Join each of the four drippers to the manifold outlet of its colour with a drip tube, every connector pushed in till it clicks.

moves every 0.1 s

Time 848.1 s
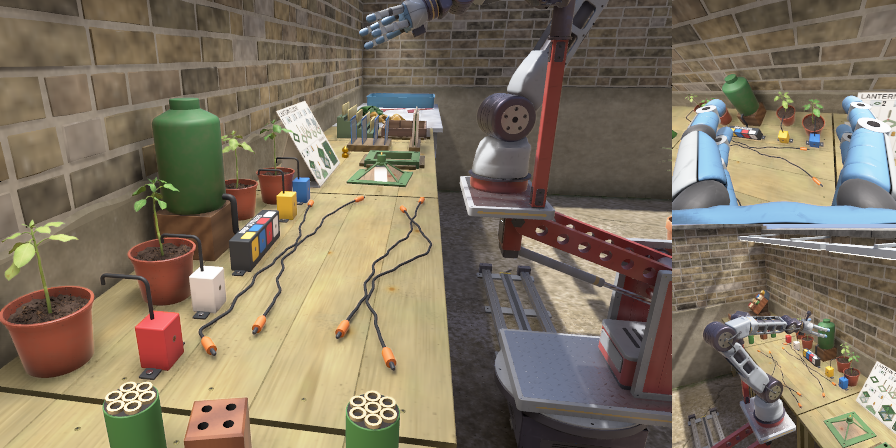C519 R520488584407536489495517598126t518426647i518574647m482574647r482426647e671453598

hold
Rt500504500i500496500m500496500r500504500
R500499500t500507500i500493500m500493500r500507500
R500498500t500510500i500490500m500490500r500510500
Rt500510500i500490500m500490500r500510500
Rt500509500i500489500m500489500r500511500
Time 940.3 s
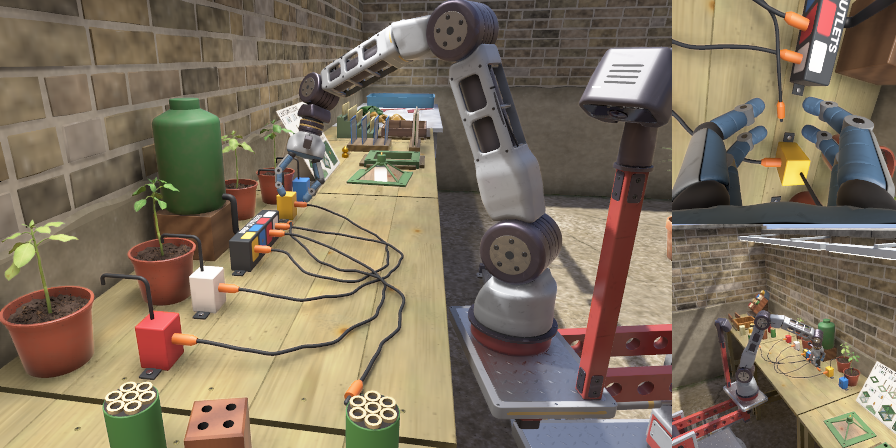C519 R473581535474593475404473497041t519471647i518529647m482529647r482471647e557493494

hold
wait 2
R499504499499500499500t500503500i500496500m500497500r500503500
R497509499498499498500t500505500i500495500m500493500r500507500
R496513499497498496500i500495500m500494500r500505500
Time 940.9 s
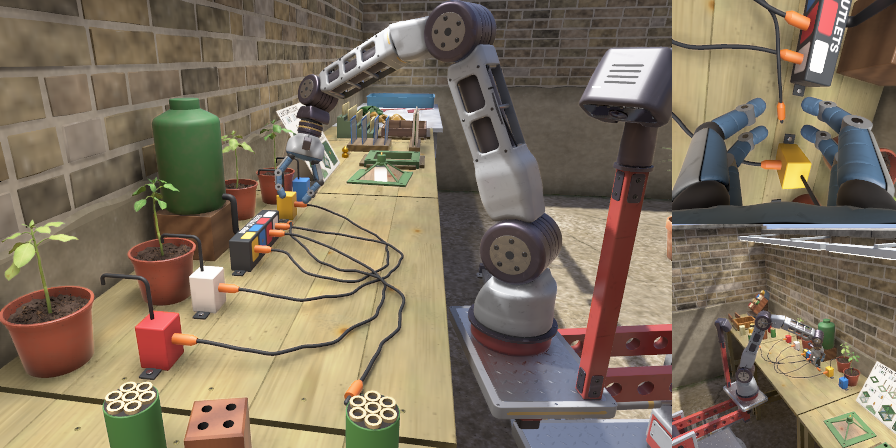C519 R472583535476593474404474496036t519474646i518526647m482527647r482473647e556494496

R496513499496497494500t500505500i500495500m500495500r500505500
R495514499495496493500t500505500i500495500m500495500r500505500
R495516499494496492500t500503499i500495499m500496499r500505499
R496516498494497492500t500512496i500482494m500482494r500518494
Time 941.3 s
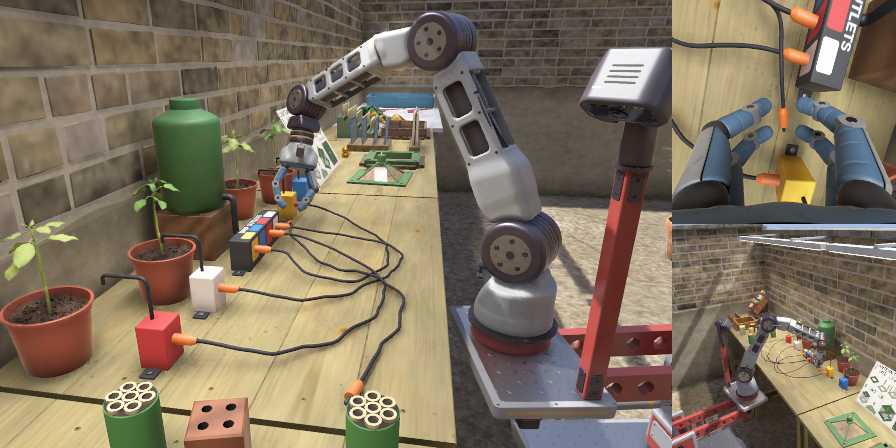C519 R471589535486593466402483493025t519480646i518521647m482521646r482479646e548498501

R497515497495497494500t500501500i500498500m500498500r500502500
R497515496497498497500t500506499i500491498m500492498r500508498
R498517496498499498500t500495502i500507503m500507503r500493503
R499514497
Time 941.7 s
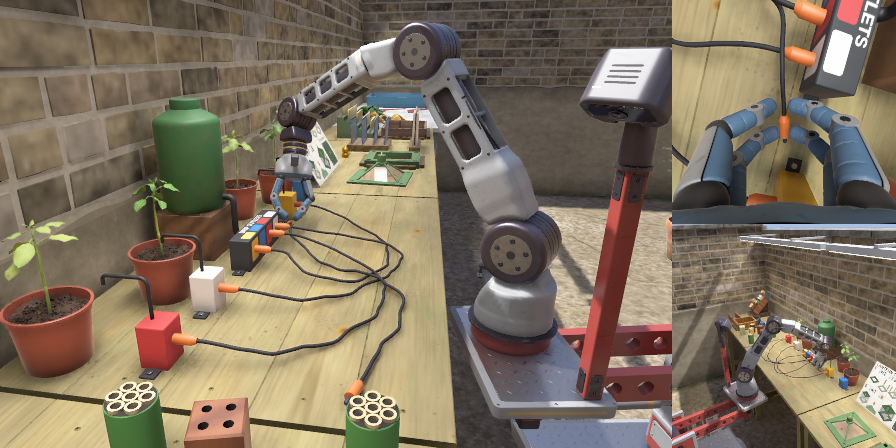C519 R470595533493592461401488491012t519485645i518513645m482513645r482487645e542502504

R499510497
R500505498
hold
Ri500501500
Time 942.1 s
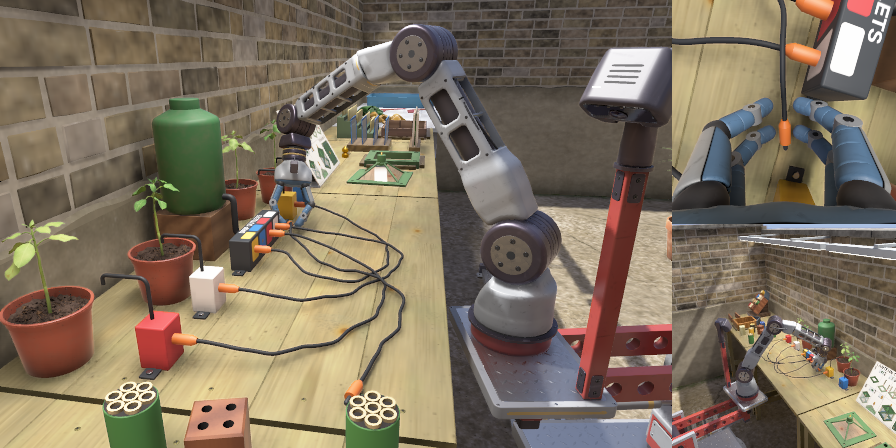C519 R469598532493592460401489491022t519481646i518519647m482519646r482481646e541503505

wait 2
R499500501t500503500i500496500m500497500r500503500
Rt500504500i500495500m500495500r500505500
Ri500495500
Rt500504500i500495500m500495500r500505500
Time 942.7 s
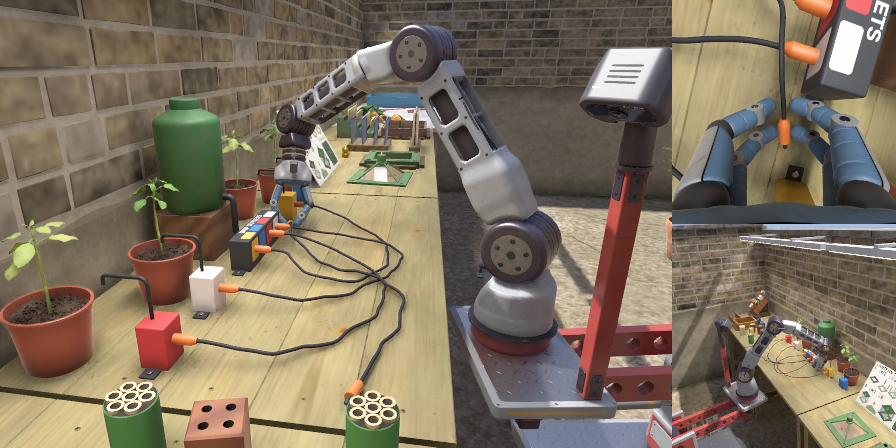C519 R469598533493592460401489491014t519484646i518515647m482515647r482485647e541503505

Rt500504500i500495500m500495500r500505500
Rt500504501i500495500m500499500r500501500
Rt500504501i500495500m500500499r500500499
Rt500504500i500495500m500500499r500500499
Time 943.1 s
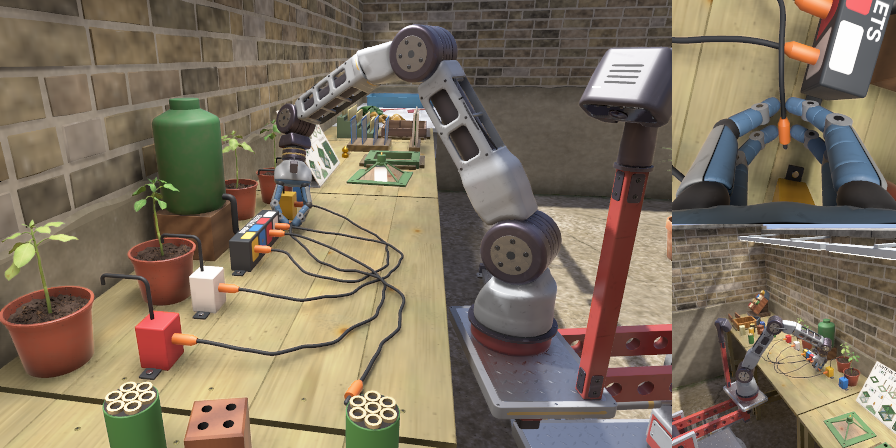C519 R469598533493592461401489491004t519489647i518510647m482515647r482485647e541503505

Rt500506500i500494500
Rt500507499i500494499
Ri500493499
Rt500509496i500489495m500492497r500508497
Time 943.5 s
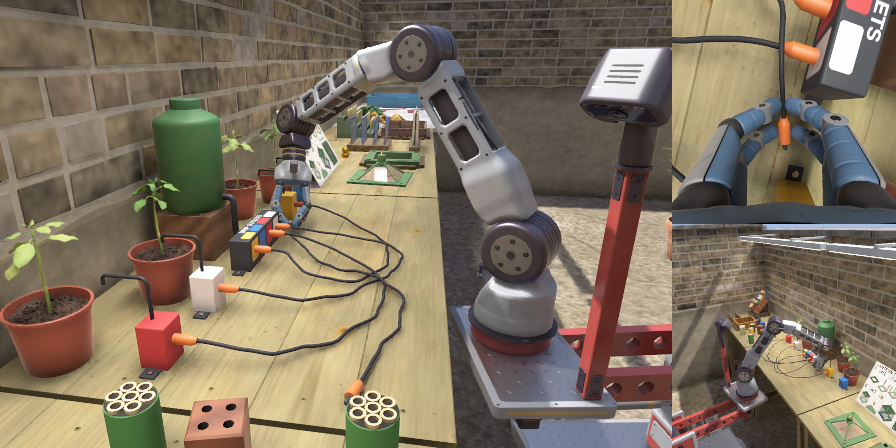C519 R469598533493592460401489491002t519490648i518509648m482515647r482485647e541503505

Rt500520490i500473485m500476489r500524489
R501499500t500530482i500460472m500463478r500537478
R507493501502500501500t499533479i500456467m500460474r500540474
R514486502505499502500
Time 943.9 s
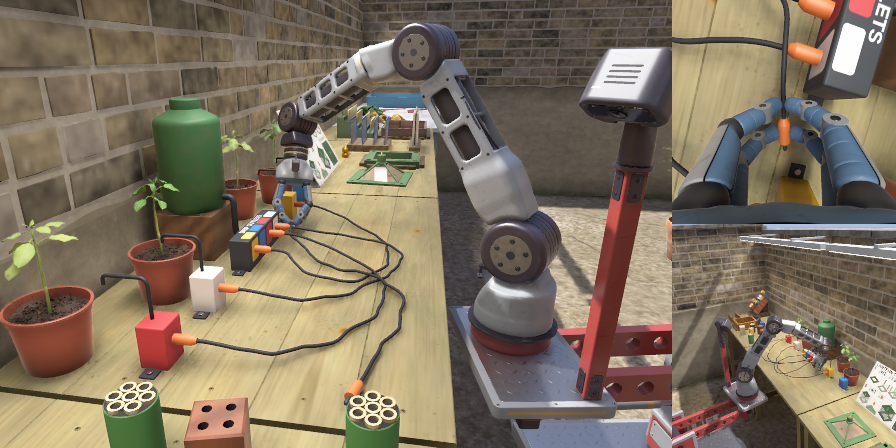C519 R471596533492592462401488491001t519491648i518509648m482512646r482488646e542502504

R519483502510498505500
R520486502514497507500
R519487503516496508500
R517490504517494508500
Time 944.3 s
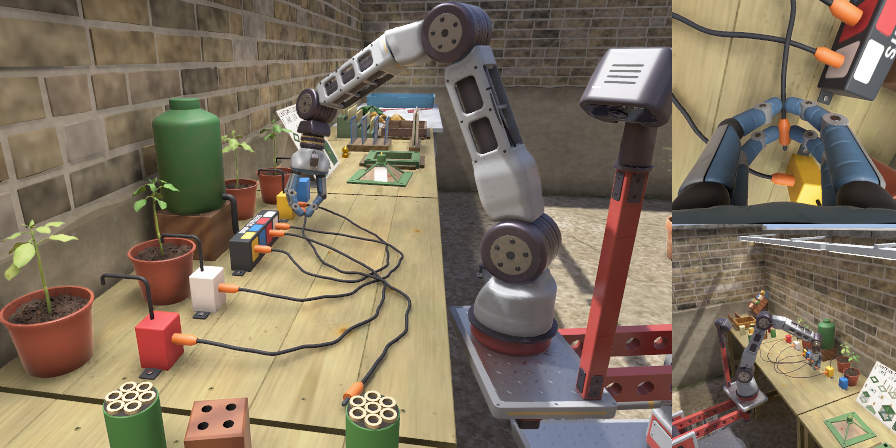C519 R479591535484597481403481483001t519491648i518509648m482512646r482488646e555494495

R516491505518493507500
R515492505518493506500
R515492506518494506500
R515493507518494505500
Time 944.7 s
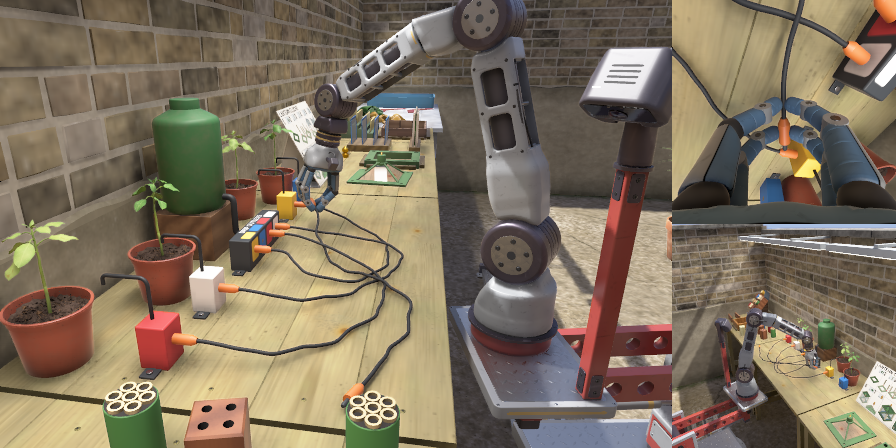C519 R485588538476597504407479469001t519491648i518509648m482512646r482488646e567489485

R516492510517492504500
R518492513516490502500
R523491520513487499500
R525491526510485496500
